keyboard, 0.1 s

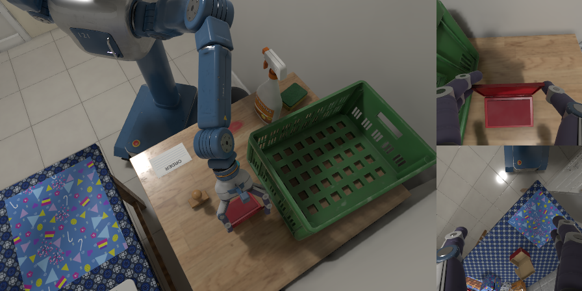R -774 444 436, 0 100 0, 97 0 -24, 126, tips 0 -75 146, 12 74 147, -12 74 147. L 46 714 139, 35 77 -54, -88 7 -46, 97, tips 0 58 145, 12 -48 147, -12 -63 145. Camera 1690, -4 90 44, 100 5 0

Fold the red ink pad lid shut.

L> a2 f8 w2 k3 l2 x12 middle 0 -1 0
